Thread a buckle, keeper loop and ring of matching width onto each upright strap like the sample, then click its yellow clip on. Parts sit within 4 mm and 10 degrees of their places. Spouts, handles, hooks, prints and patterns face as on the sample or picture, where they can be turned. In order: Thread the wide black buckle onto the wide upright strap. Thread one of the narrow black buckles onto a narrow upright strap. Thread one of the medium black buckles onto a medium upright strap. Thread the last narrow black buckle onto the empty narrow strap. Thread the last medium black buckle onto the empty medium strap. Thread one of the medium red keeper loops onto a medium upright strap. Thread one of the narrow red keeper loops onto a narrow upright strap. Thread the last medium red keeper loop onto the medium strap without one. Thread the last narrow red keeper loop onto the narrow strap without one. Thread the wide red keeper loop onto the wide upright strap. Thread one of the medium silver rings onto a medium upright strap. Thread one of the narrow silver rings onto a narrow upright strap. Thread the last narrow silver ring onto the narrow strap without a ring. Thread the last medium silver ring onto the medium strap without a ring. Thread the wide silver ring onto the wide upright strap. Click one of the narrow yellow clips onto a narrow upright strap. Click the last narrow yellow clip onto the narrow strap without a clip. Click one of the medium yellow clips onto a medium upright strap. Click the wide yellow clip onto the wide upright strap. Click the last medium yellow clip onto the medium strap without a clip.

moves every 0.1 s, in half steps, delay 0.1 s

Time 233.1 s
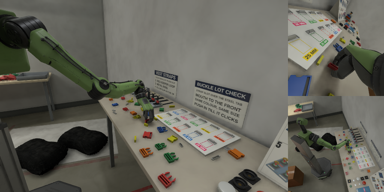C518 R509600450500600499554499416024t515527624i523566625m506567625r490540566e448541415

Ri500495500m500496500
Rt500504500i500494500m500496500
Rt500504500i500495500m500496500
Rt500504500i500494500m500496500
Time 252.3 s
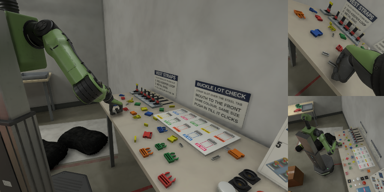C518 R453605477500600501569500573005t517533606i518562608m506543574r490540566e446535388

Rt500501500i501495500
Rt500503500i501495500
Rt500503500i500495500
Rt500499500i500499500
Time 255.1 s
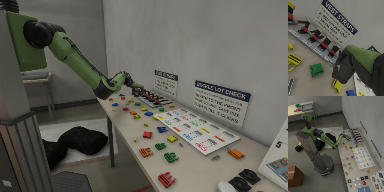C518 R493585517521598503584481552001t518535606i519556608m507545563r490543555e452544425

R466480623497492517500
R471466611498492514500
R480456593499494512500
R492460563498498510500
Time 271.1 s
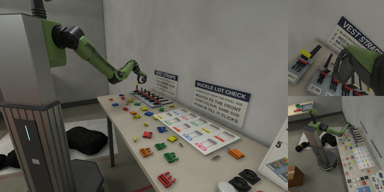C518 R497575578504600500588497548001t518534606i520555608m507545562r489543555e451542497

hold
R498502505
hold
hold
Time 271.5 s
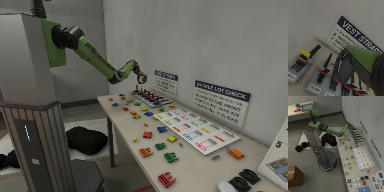C518 R497575578504600500588497548001t518534606i520555608m507545562r489543555e451542497

R500510500503502501500
R500522504504504503500
R500526504504504503500
R501522502504504503500
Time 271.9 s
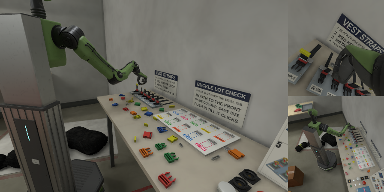C518 R497578578502600501589497546001t518534606i520555608m507545562r489543555e451543496

R500514500
hold
hold
Rt501506498
hold
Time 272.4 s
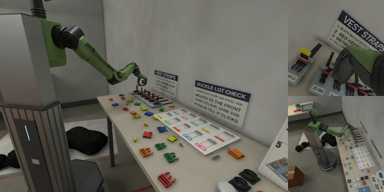C518 R498580579501600503589498545001t518534606i520555608m507545562r489543555e450543496

hold
R501504497502502499500
R502508495
R502512495
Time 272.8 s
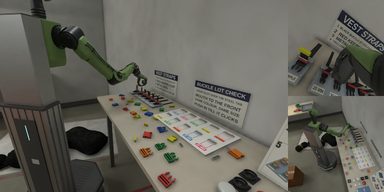C518 R498581578502600503590497544001t518533608i520553606m507545562r489543555e450544496

R501516497500500500500i500496498
R500522500501500502500
R500534500499500503500t501509495i500498500
R502550499497500504500
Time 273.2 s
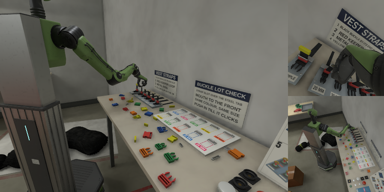C518 R498583578502600505590496544000t518533608i520551603m507545562r489543555e450544495

R497562495497500504500t500505497i499500504m500500501r501500501
R500546496499500503500m500499503r501499502
R501524497501500502500t499504498i500498500
R500512500t500505498i501496498
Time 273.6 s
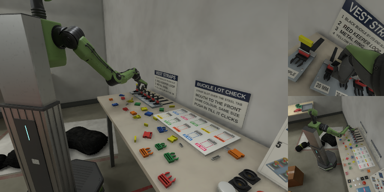C518 R498593578499600504590500544000t518536606i519552606m507545564r490543557e448545496

Rt500506498i501495498
Rm500500499
R500506500r500501499
Rt501505498i501496498
R500506500t500502499i500499499r500500499
R500504500t500499500i500501500m500500501r500499501
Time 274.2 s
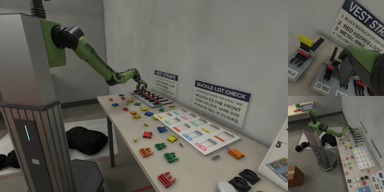C518 R498593578499600504590499544000t518536606i520551606m507544564r490543556e448545496

Rt500498500i500502500
R500500500t500496500i499504500
R500488500499500498500t500495501i499505501
R500470500t500493501i498513502m500499504r500499504
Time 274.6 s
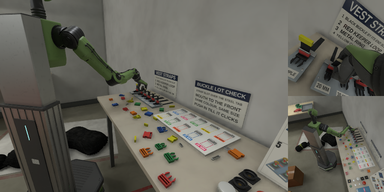C518 R498593578499600504590499544001t518533606i520554605m507544565r490542557e448545496

R500444500498500496500t500496500i499510502m500500506r500499505
R502426495497502495500m499500506r500499506
R509430464495510494500i499502501m499500505r500499505
R516448431492518493500m500500504
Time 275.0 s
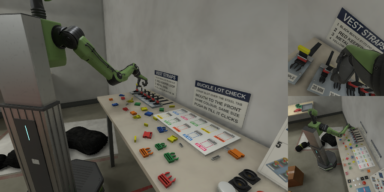C518 R498580577502600503590497543011t517528606i518565607m506544571r490541563e450544495

R520470416492522493500
R516488418494520492500r500500501
R511498438495514494500
R504500460495510496500
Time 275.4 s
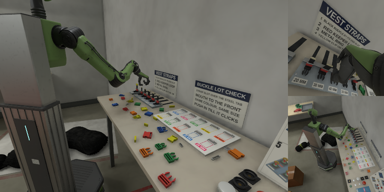C518 R502575559508600497595493529011t518528606i517565608m507544574r490540566e456544483

R502498481
hold
hold
R500502500
hold
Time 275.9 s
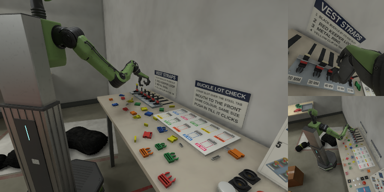C518 R503574555509599496596492526011t518528606i517565608m507544574r490540566e458543479

B497500505
B491500515
R499498498 B484500526
R496496497 B478499536
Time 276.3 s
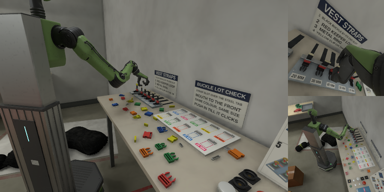C518 R500575557509599496595493529011t518528606i517565608m507544574r490540566e457543479

B473499545
R498498501 B468498553
B464498560
B460498566
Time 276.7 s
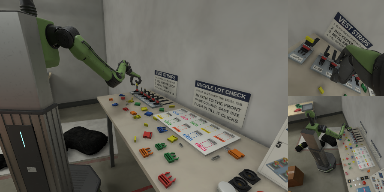C518 R481574565510600497590493543011t518528606i517565608m507544574r490540566e451543481

B457497570
R499500498 B455497575
B454497577
R498500501 B453496578
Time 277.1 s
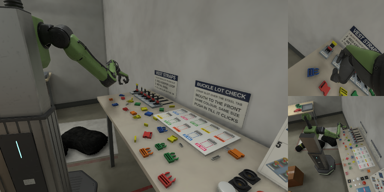C518 R452574570510599499578493562011t518528606i517565608m507544574r490540566e442543483

B453496578
B455497573
B457497569
B460497566
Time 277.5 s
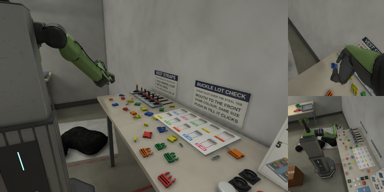C518 R420574568510600502561493579011t518528606i517565608m507544574r490540566e431543481

R501502502 B464498559
B469498550
B474498544
B479499535
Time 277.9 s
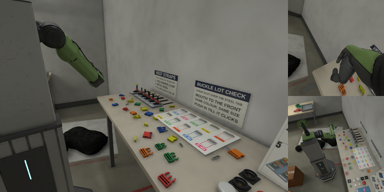C518 R398574562509599504546492588011t518528606i517565608m507544574r490540566e423543478

B485499523
R500502500 B491499514
R503502501 B496499505
B496499495
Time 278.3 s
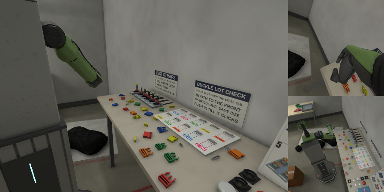C518 R391574559509599504541492591011t518528606i517565608m507544574r490540566e420543476

B491499485
B483500474
B476500462
R504496495 B470501452
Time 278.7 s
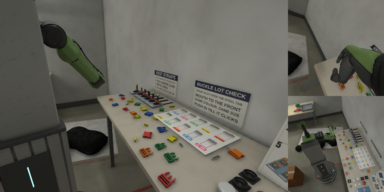C518 R403575554510599503545492589011t518528606i517565608m507544574r490540566e427543471

B465501442
R502500499 B460502434
B456503428
R503498496 B453503423
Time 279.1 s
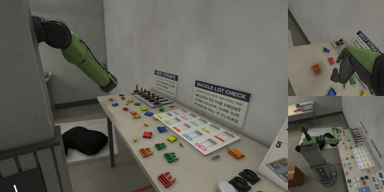C518 R441575534510599502560492580011t518528606i517565608m507544574r490540566e449543450

B450504420
R499498498500502500500 B448504417
B447505416
R498498496502500499500 B448505417
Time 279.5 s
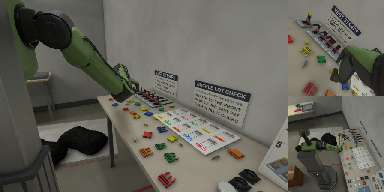C518 R488575496510599499577493563011t518528606i517565608m507544574r490540566e475543414

B448505420
B450505425
R498498501 B453504429
B456504436
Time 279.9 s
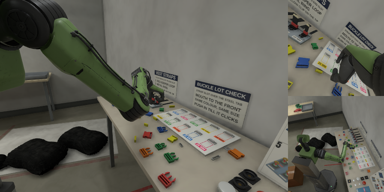C518 R525575446510599498590492542011t518528606i517565608m507544574r490540566e493543369

R497498504 B460503442
B465503450
B471503458
B477502467
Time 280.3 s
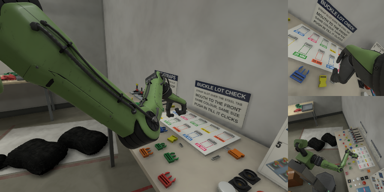C518 R544574405509599496596492526011t518528606i517565608m507544574r490540566e499543333

R499502503 B483502478
R498502505 B490502487
R498500505498500501500 B496502494
hold
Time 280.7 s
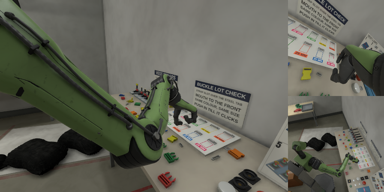C518 R548574390509600496598492520011t518528606i517565608m507544574r490540566e499543317

hold
hold
hold
hold
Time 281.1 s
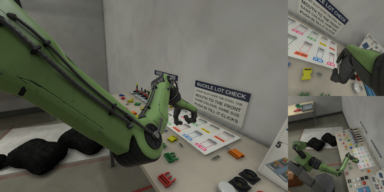C518 R548574391509600495598493520011t518528606i517565608m507544574r490540566e499543318

hold
hold
R500514500501500502500 B500500500
R500530500
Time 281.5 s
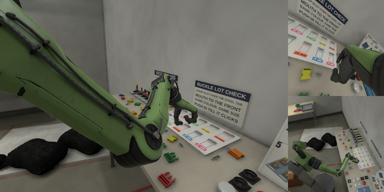C518 R549575390509600495598493520011t518528606i517565608m507544574r490540566e499543317

R499552503503502505500
R498570505505504509500
R498576505505502509500
R499574503505498506500
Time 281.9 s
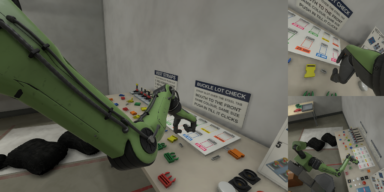C518 R548587391503600497598497518011t518528606i517565608m507544574r490540566e496546318

R500558500
R499538498503498501500
R499518498
R500506500500500500500
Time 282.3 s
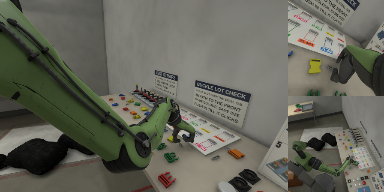C518 R548599391501600499598499520011t518528606i517565608m507544574r490540566e493548318

hold
R500498500
hold
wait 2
R496508502500498500500
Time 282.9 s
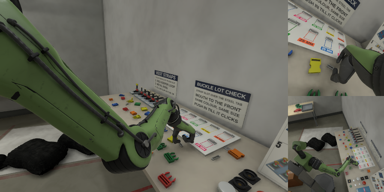C518 R548599391501600499598500520011t518528606i517565608m507544574r490540566e493548318

R495516503501496502500
R496522502
R498522501503498501500
R498520501
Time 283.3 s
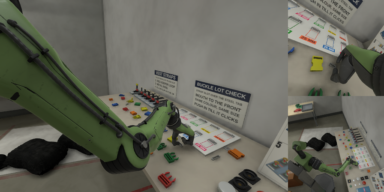C518 R548603391500600500598500522011t518528606i517565608m507544574r490540566e492549318

R500516500500498500500
R500508500500498500500
hold
hold
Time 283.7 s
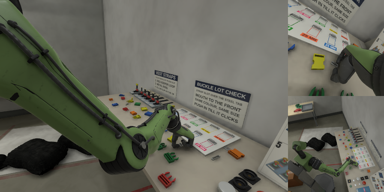C518 R548605392499600501597500523011t518528606i517565608m507544574r490540566e492549318

hold
Rt500505500i501495500
hold
Ri501495500
Rt500502500i500495500
Rt500501500i500495500
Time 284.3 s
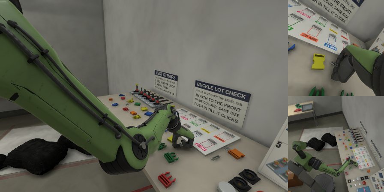C518 R548605391500600501597500523005t518532606i518561608m507544574r490540566e492549318

Rt500502500i500495500
Rt500503500i501495500
Rt500500499i500498499
Rt501503498i501497497m500500498r500500498
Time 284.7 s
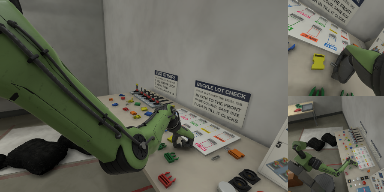C518 R548605391500600501597500523001t518534607i518556609m507544574r490540566e492549318

Rt501506496i501494495m500500497r500500497
hold
Rt500507497i501493497m500500497r500500497
Rm500500497r500500497
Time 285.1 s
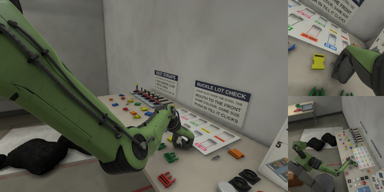C518 R548605391500600501597500523001t518534606i519556608m507544572r490540563e492549318

Rm500500497
Rm500500497r500500497
R500492500
R498476501499500498500m500500497r500501497
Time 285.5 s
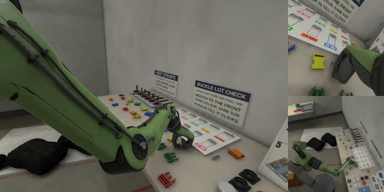C518 R548605391500600501597500523000t518534606i519556608m507544568r490540560e492549318

R501452502498500496500
R503428505497502495500m500500497r500501498
R514408515496502493500
R529400530495500494500m500501498r500501499
